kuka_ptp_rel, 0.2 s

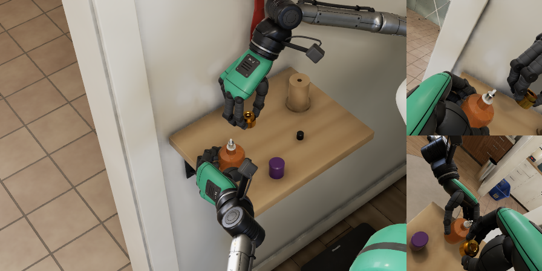R joints 74 42 -56 98 92 -75 -28, 500 -94 110, 1 2 -100, 23 97 2, 22, tips 15 23 124, 24 61 125, 6 60 126, -10 42 56, -22 42 51. L joints 49 47 -70 115 -2 -28 135, 503 -40 39, 19 -90 -40, -98 -20 -2, 44, tips 15 -14 124, 21 -72 126, 4 -74 126, -12 -74 122, -27 -89 110. Torso joints 229. Camera -20 659 1083, 43 -51 -74, -80 -59 -6

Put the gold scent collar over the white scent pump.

R: PTP_REL {A1 1.62, A2 -3.89, A3 0.09, A4 -4.66, A5 3.44, A6 -4.14, A7 -7.61}
R: GRIP(7.5)
L: GRIP(29.8)
